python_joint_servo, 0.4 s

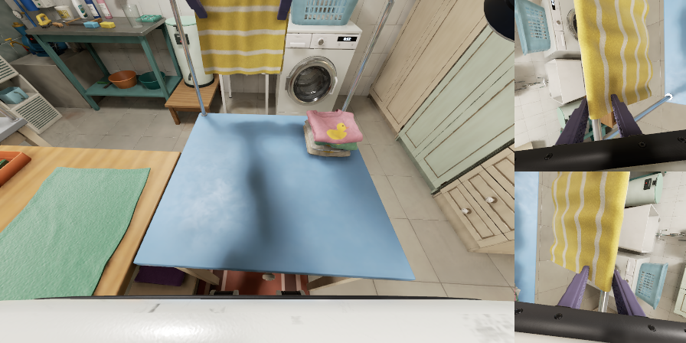R joints 118 2 -104 39 -92 62 -47, 768 -67 1146, 77 3 -64, 64 -5 77, 44. L joints 115 15 -96 44 -94 61 -60, 781 151 1147, 76 -10 -64, -64 0 -77, 43. Torso joints 267. Base. Head 0 52. Camera 145 0 1228, 61 0 -79, 0 -100 0
right.servo_j([2.056, 0.034, -1.820, 0.677, -1.606, 1.089, -0.826])
right.gripper.move(0.044)
left.servo_j([1.999, 0.261, -1.667, 0.760, -1.635, 1.065, -1.055])
left.gripper.move(0.043)
torso.move(0.267)
base.move(0.000, 0.000, 0.000)
head.move(0.001, 0.909)

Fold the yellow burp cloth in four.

right.servo_j([2.072, 0.059, -1.820, 0.728, -1.608, 1.092, -0.796])
right.gripper.move(0.043)
left.servo_j([2.010, 0.276, -1.668, 0.793, -1.637, 1.075, -1.038])
